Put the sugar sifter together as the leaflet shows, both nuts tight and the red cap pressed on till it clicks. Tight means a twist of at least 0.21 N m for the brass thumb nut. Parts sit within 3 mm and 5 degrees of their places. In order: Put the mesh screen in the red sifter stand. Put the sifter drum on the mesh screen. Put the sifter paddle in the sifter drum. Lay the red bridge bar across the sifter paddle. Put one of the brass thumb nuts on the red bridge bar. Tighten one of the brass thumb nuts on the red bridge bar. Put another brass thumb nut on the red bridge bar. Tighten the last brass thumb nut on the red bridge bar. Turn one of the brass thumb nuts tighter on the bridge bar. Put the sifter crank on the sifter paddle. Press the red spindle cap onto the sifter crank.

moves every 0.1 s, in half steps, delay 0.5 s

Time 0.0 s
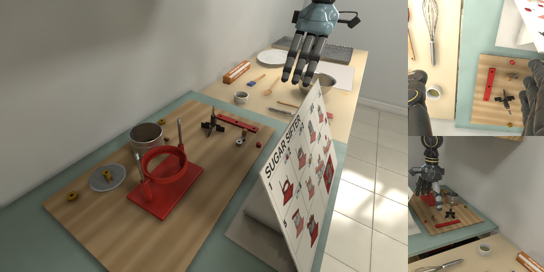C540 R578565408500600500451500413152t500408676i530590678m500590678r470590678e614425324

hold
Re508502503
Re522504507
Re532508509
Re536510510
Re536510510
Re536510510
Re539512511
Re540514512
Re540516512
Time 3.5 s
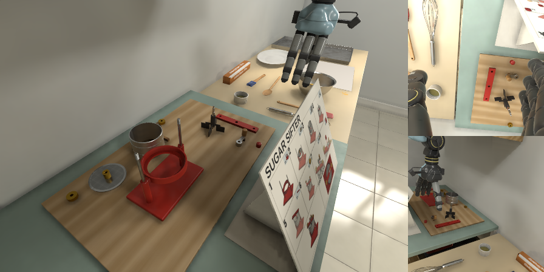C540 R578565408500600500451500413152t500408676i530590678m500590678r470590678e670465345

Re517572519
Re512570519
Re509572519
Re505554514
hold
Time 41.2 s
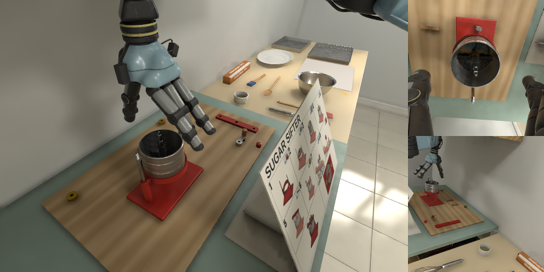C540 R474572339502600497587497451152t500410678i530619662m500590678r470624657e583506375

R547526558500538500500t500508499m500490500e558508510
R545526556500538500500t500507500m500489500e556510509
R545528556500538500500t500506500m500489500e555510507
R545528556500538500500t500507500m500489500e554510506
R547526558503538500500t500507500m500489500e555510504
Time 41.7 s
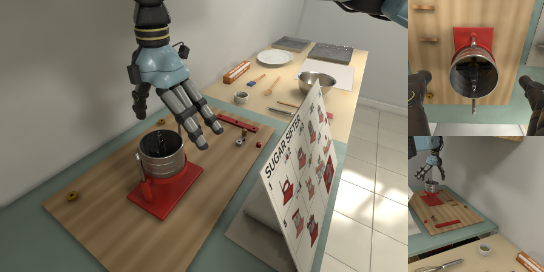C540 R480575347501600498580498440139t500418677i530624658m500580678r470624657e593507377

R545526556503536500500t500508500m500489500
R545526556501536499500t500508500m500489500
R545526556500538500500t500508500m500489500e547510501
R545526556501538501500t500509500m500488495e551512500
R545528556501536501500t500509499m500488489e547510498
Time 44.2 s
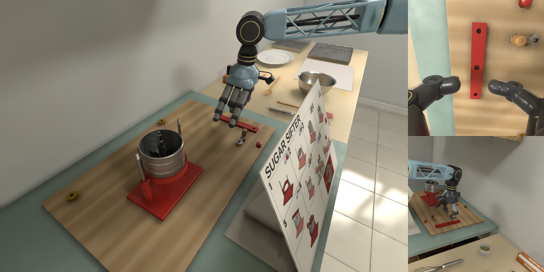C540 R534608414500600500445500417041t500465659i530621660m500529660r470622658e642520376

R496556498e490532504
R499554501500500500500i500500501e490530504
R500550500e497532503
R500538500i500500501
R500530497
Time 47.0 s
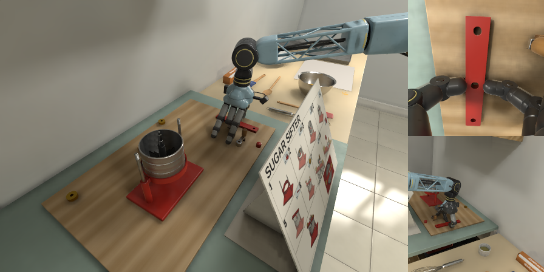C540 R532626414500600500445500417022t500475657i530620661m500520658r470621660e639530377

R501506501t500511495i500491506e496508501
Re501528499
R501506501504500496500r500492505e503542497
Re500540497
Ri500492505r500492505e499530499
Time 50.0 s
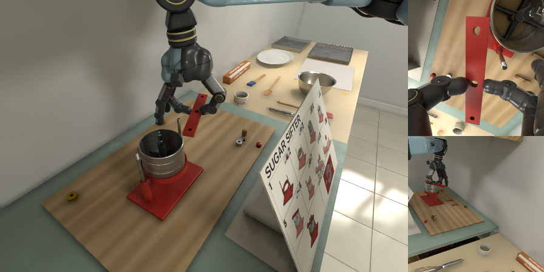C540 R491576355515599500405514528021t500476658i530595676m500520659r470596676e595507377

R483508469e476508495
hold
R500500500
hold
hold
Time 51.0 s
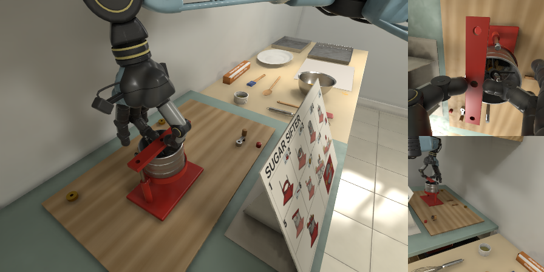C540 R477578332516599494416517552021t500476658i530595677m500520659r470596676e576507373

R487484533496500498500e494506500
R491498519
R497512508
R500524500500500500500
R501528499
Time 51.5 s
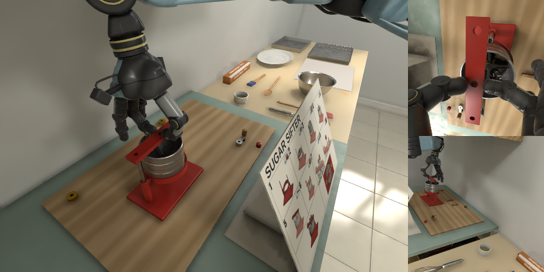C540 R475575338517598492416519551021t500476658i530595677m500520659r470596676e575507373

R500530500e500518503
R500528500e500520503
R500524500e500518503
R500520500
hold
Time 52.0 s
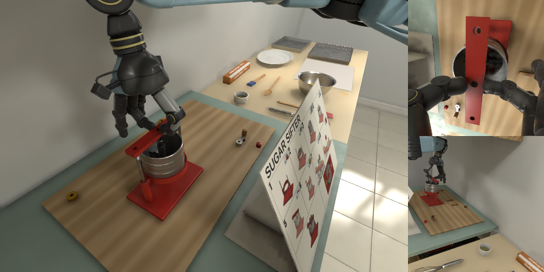C540 R474579340517598490416520550021t500476658i530595677m500520659r470596676e575509373

R500504500
hold
hold
Rt500508496m500487493
Rt500503499m500495498
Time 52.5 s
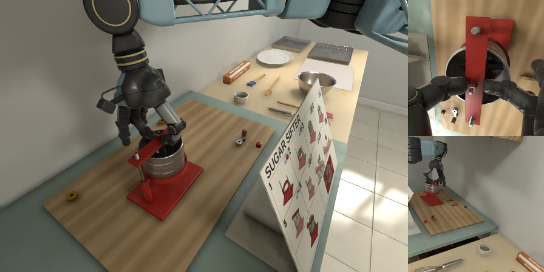C540 R473585340517598490416520550021t500476658i530595677m500520659r470596676e575513374

Rt500499500m500501500
hold
Rt500499500
Rt500498500m500502500
Rt500496500m500504500
Rt500492500i500510495m500509500r500510495
Rt500492501i500517491m500513501r500517490
Rt500494500i500521487m500513500r500517490
Rt500497500i500518487m500507500r500515490
Rm500505501r500513490
R500502500i500508493
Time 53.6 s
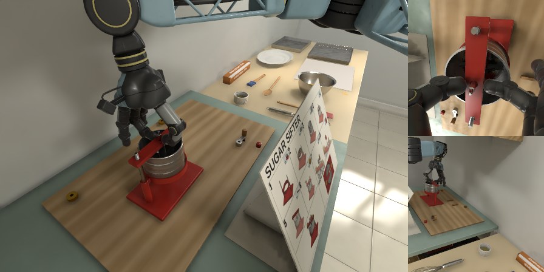C540 R474585340517598490416519550026t500473657i530595676m500522659r470596676e575513374

Ri500505496m500502502r500505495
Rr500505496
Rm500501502
hold
Rm500500501r500504496
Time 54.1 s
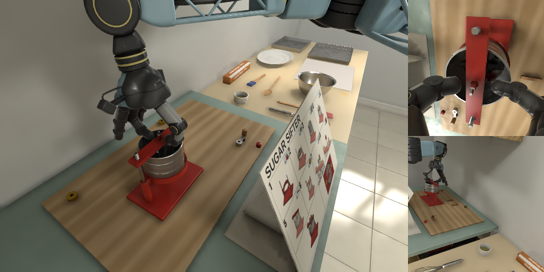C540 R474585340517598490416519550044t500466657i530619661m500533659r470619662e575513374

hold
R500500500
R500480500m500500501r500504496
R500458500
R501446499m500499500e499474496
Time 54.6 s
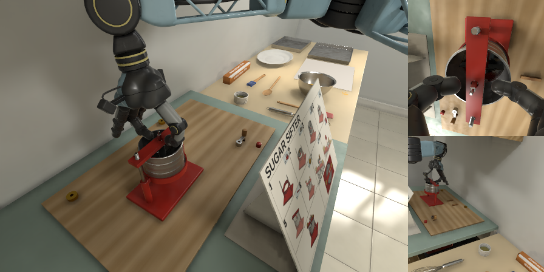C540 R474584340516598491416519551044t500466658i530625657m500533660r470622660e575513374

R500450500m500498499e499478496
R500470500e500486497
Re499496499
hold
hold
Rt500500501
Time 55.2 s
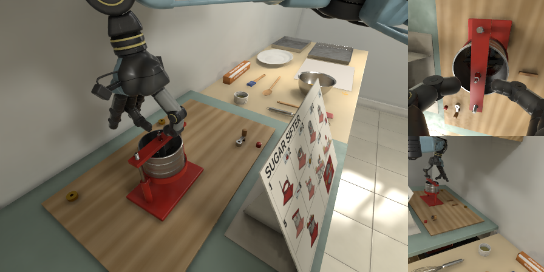C540 R474576340517598490416519550044t500466658i530624657m500533661r470621660e575508373

Rt500494508m500507507
Rt500476519m500525517
Rt500458519m500545518
Rt500454511m500548510
hold
Rt500483498m500515498
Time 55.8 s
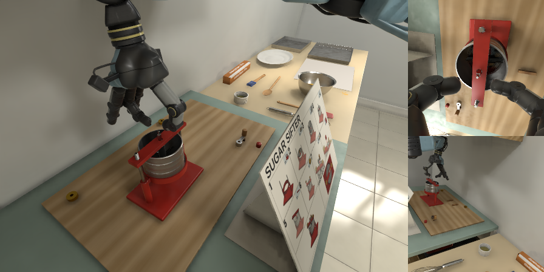C540 R474574340517598490416520550043t500465658i530624657m500532660r470621660e575507373

Rt500490497
Rt500494498
R497500497500498500500t500498499m500499500r500503497
R484498488501484501500t500504500m500495500
R467498478503470503500t500508500m500492500
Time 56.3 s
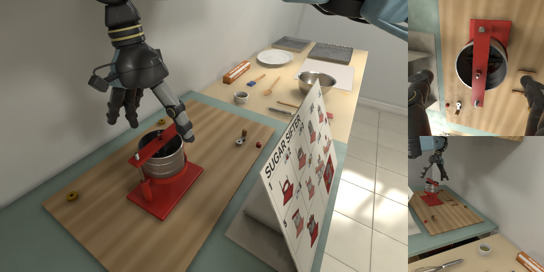C540 R474574340517598490416520550152t500413678i530624657m500589679r470621660e575507373

R452498471501458504500t500510500m500490500e446504482
R443500470501452504500t500510499m500490499e440508479
R442502474501450504500t500509499m500490499e443498476
R440504476501450504500t500507500m500490500e446474470
R440504481503450506500t500506500m500490500
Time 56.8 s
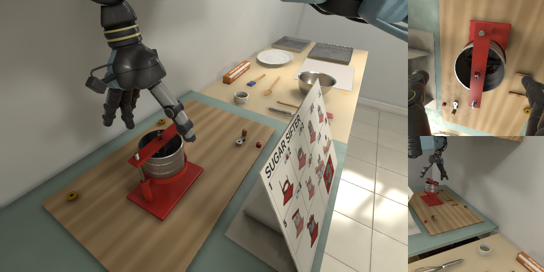C540 R471573339517598492412519544151t500412677i530624657m500586679r470621661e573507372

R440508487501452507500t500506500m500489500
R441518488500452506500t500507499m500489500
R442524493500450506500t500508499m500489500e459524481
R444528494500450506500t500508499m500489500e464530484
R448532499498450507500t500508500m500488500e470530487
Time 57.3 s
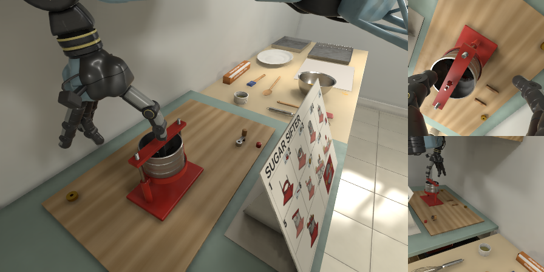C540 R455574332515599501401515497119t500426676i530624657m500569678r470620661e556504364

R452538498498450507500t500509500m500488500e474530489
R455544498498450504500t500509500m500488500e475530487
R456546499498452504500t500509500m500488500e475532487
R458546498497452506500t500509500m500488500e476536489
R460548498497450506500t500509500m500495500e481538491
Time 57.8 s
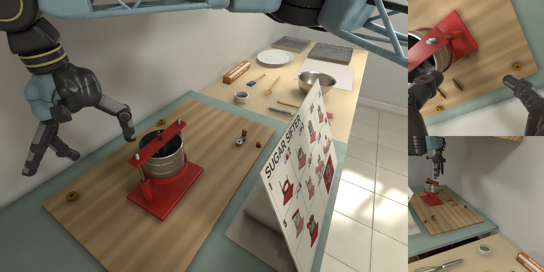C540 R440580330509599504412510454092t500436676i530624657m500551678r470620661e545510359

R459548496498450504500t500511500m500495500e477536486
R458546495498450504500t500511500m500496500
R458546492496450504500t500512500
R455542492496452504500t500512500e473530479
R452540492497452503500t500504499m500492498r500503497e467532473
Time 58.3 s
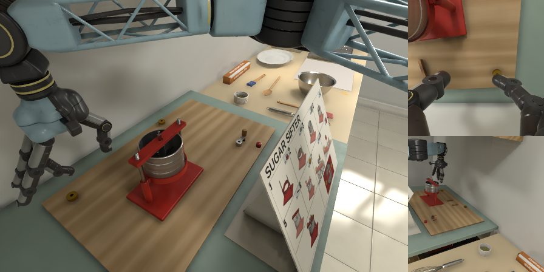C540 R428592329504600504442506419063t500449676i530624657m500535678r470620661e537519356

R454534488497456503500t500501500m500499500r500504496e466530471
R459526491499464501500t500502500m500501500e468520470
R476516495499480501500t500503500m500499500e481512485
Rt500509498i500497503m500488497r500502499e496504498
Rt500502500i500500499m500502500r500505495
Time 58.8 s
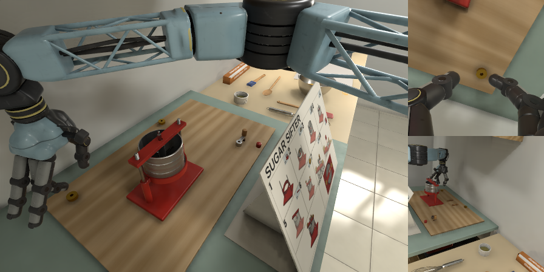C540 R417603328501600502479502402045t500463676i530624657m500531678r470620661e531525351

R503496500501500501500i500501499m500505501r500505496
hold
R500500500
R500504500
R500520500500494500500
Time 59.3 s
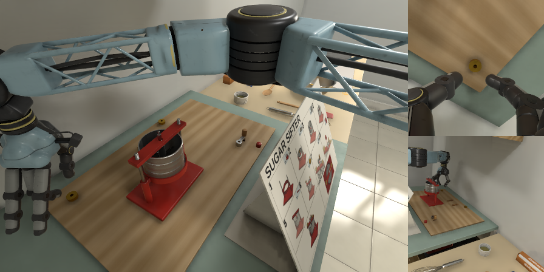C540 R411608326500600500500500400031t500468675i530623659m500523676r470621660e525530345

R503538500499490499500
R503550500499492499500e497530497
R501552501500496500500e501534499
R500544500
R500530500
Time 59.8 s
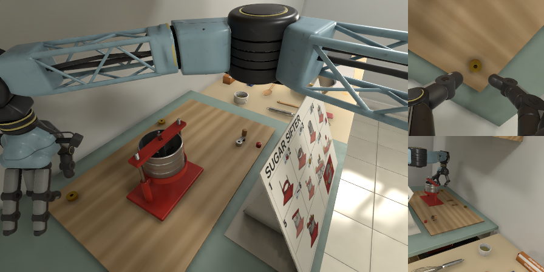C540 R411608326500600500501500400040t500467675i530625657m500530678r470625657e525530346

R501514499
hold
hold
Rt500501501m500499501
Rt500504500m500496500
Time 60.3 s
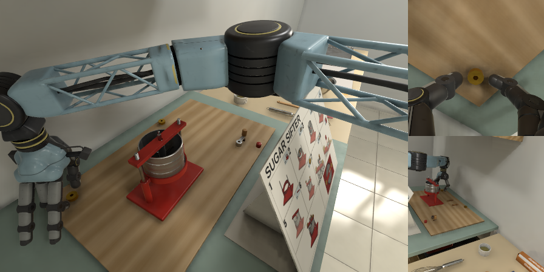C540 R411621326500600500506500400040t500467675i530625657m500530678r470625657e524537345

hold
R500504500t500505500m500495500
Rt500505500m500495500
hold
Rt500505500m500495500
Rt500505500m500495500
Rt500505500
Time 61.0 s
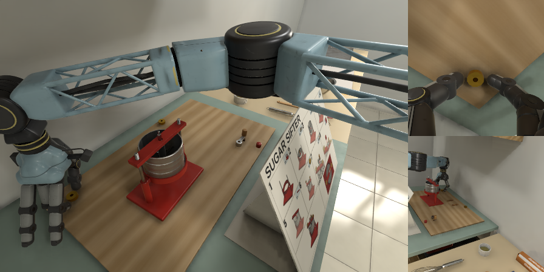C540 R411621326500600500506500400035t500469676i530625657m500528678r470625657e524537345

Rt500501500m500499500
Rt500504499i500498502m500493498r500498502
Rt500509497i500494506m500487495r500494505
Rt500512496i500493506m500482493r500493506
Ri500492506m500484494r500492506
Rt500512496i500492506m500484494r500492506
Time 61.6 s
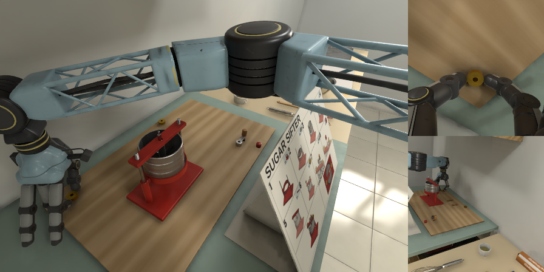C540 R411621326500600500506500400026t500473676i530625657m500522678r470625657e524537345

Ri500492506r500492506
Ri500492505r500492505
R501500499497498500500i500492505r500492505
R501480499497494500500i500492505r500492505
R504454496500486500500t500510497i500492505m500486495r500492505e503478506
R515424489500466500500t500509497i500492504m500488496r500493504e513466515
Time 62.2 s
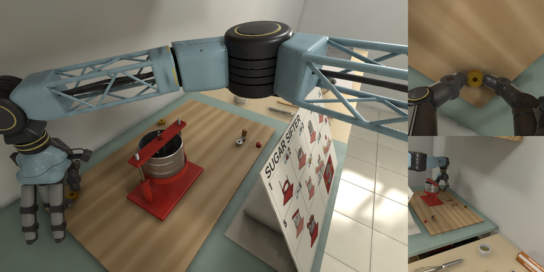C540 R411621327500600501506501400022t500474676i530615664m500520677r470615665e524537345

R529410482500446500500t500508498i500495502m500490497e526456525
R547408477500436500500i500497501m500488496e538448533
R561414472499432499500t500510497i500496502m500485495r500498501e548450538
R571424468499432499500t500511497m500484494e552460539
R574426471499432499500t500511496i500497501m500483493e553464538
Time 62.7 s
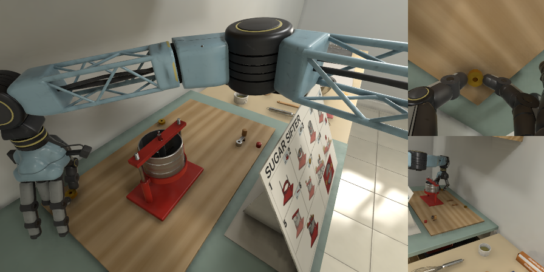C540 R411615326500600500514500401022t500475676i530602673m500520677r470602673e526533347

R581432473497434497500r500499500e553466535
R585436475497434497500r500499500e555466534
R590442483497432497500e562472536
R594444496499432499500r500498501e569476538
R596454511499434499500e576486539
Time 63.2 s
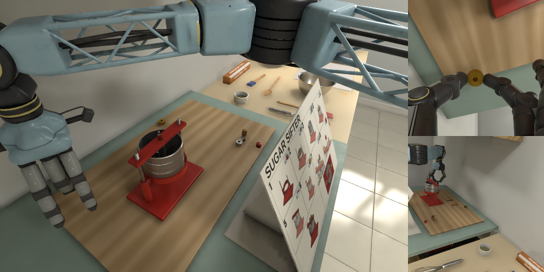C540 R426593319499600500567501426022t500475676i530595676m500521678r470598675e538521356

R595462519499436496500e576490536
R584474524499444496500e568496530
R565482525500456497500e555498523
R537492515499474499500
hold
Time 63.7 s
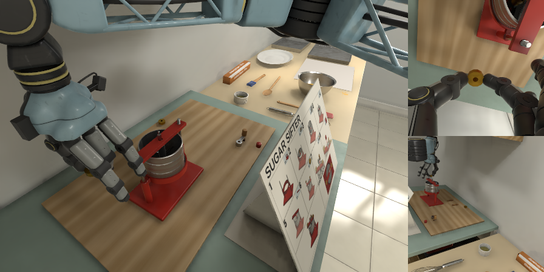C540 R449577315499600500598501478022t500475675i530594676m500521678r470596676e556514366

R500500500
R500500500500502497500t500507498m500488496r500499500
Rt500504499m500493498
R500500500i500501500r500501499
R499500501i500502499r500502499
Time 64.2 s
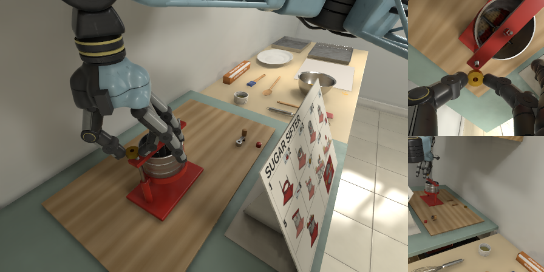C540 R465572320500600499599500516022t500475675i530594676m500521678r470595676e569514372

R496500514501500499500i500502499m500492497r500503499
R495502524503500497500
R495510518
R498518507
R500524500e500520503
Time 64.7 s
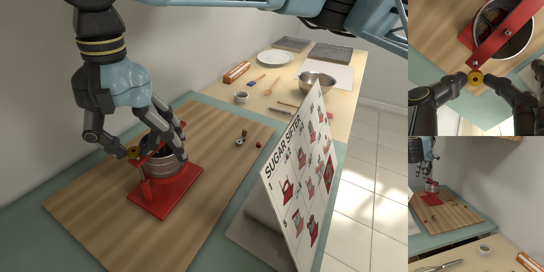C540 R465572320501600499599499516023t500475676i530595676m500521678r470595676e568513372

R500522500
R500514500
hold
Rt500506498m500490497
Rt500507498i500499500m500488496r500499500
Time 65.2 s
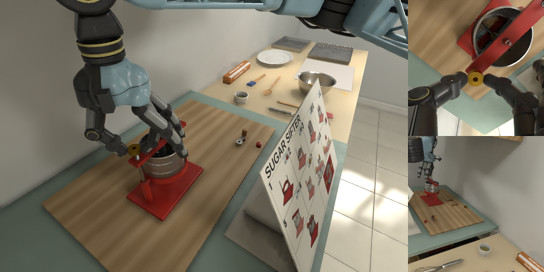C540 R464574323502600500599498516023t500475676i530596675m500521678r470597675e568513371

R500502500500502500500t500509497i500499501m500485495r500498501
R500504500500520500500t500510497m500484494
R499502499500540500500t500511497i500499501m500482494e503494500
R499502499499562501500r500499500e503496500
R500502500500576503500e507494502
R500502500501582501500
